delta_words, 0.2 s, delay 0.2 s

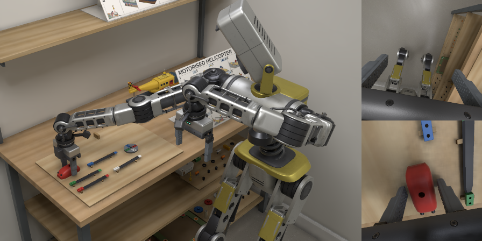R -408 1174 1482, 0 100 0, 71 0 -70, 52. L 54 878 1215, 0 100 0, -71 0 70, 110. Base. Camera 1200, 1 54 84, 100 -2 0

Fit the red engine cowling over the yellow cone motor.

R down 4 tipaway 0 L right 0
